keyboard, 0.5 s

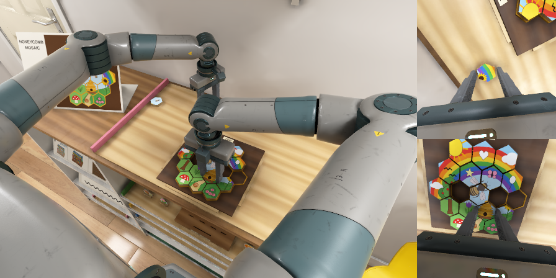R -19 635 399, 0 100 0, 87 0 -49, 45. L -25 645 717, 0 100 0, -76 0 -65, 56. Base. Camera 674, -3 76 65, 100 4 0

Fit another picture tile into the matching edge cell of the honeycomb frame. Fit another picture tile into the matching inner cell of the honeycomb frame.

R> r2 x10 L> f1
